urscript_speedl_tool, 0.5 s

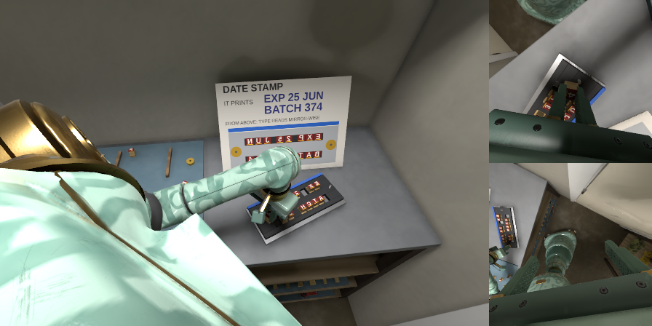R 453 136 25, 1 100 1, 69 0 -72, 110. L 66 588 301, -1 100 0, -75 -1 66, 15. Base. Head 46 51. Camera 669, 0 77 63, 100 0 0

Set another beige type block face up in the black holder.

speedl(in_tool([0.000, 0.000, 0.000, 0.00, 0.00, 0.00]), a=5) # right
rq_move(0) # right
speedl(in_tool([-0.036, -0.034, 0.013, -0.01, 0.00, 0.64]), a=5) # left
rq_move(255) # left
set_base([0.000, 0.000, 0.000])
set_head([0.00, 0.00])
